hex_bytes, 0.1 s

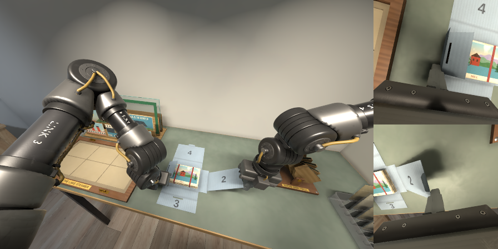R 219 464 226, -13 99 3, 97 13 -21, 0. L -112 533 293, 9 91 40, 97 0 -23, 0. Base. Camera 549, 0 61 79, 100 0 0

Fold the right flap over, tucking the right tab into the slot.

8007087697BD7E9801FF2800800800800800800FFF800800800
